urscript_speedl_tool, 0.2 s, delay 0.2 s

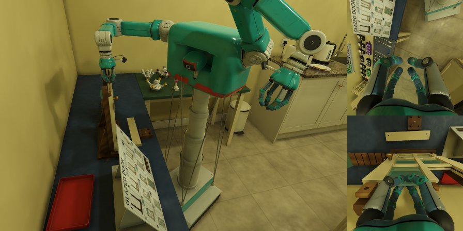R -309 465 1018, 3 100 2, -48 3 -87, 5, tips 0 -8 124, 9 0 123, 0 10 124, -10 0 123. L 341 324 595, -32 94 -11, 16 16 97, 19, tips 0 16 123, 17 0 123, 0 -16 123, -17 0 123. Base. Camera 1585, 4 55 84, 100 -7 0

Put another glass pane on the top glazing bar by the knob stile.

speedl(in_tool([0.000, 0.000, 0.000, 0.00, 0.00, 0.00]), a=5) # right
rq_move(248) # right
set_thumb([0.000, -0.035, 0.015]) # right
set_index([0.035, 0.005, 0.015]) # right
set_middle([0.005, 0.040, 0.014]) # right
set_ring([-0.040, 0.005, 0.014]) # right
speedl(in_tool([0.000, 0.000, 0.000, 0.00, 0.00, 0.00]), a=5) # left
rq_move(216) # left
set_thumb([0.000, 0.000, 0.000]) # left
set_index([0.000, 0.000, 0.000]) # left
set_middle([0.000, 0.000, 0.000]) # left
set_ring([0.000, 0.000, 0.000]) # left
set_base([0.000, 0.000, 0.00])
